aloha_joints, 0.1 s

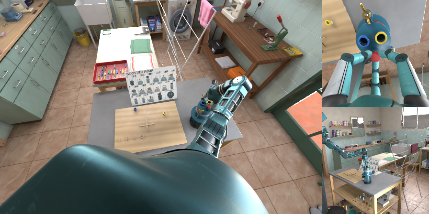R joints 5 45 65 42 -108 100, 604 27 297, 0 0 -100, -1 -100 0, 19, tips 0 -18 152, 16 9 152, -15 9 152. Torso joints 833. Base. Head 34 57. Camera 88 40 934, 45 31 -84, 56 -83 0
[0.082, 0.788, 1.130, 0.735, -1.883, 1.747, 0.13, 0.000, -0.018, 0.152, 0.016, 0.009, 0.152, -0.015, 0.009, 0.152, 0.833, 0.000, 0.000, 0.000, 0.600, 0.999]

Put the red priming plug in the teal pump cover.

[0.083, 0.746, 1.214, 0.718, -1.809, 1.895, 0.03, 0.000, -0.006, 0.146, 0.000, 0.000, 0.143, 0.001, -0.001, 0.143, 0.833, 0.000, 0.000, 0.000, 0.599, 0.999]
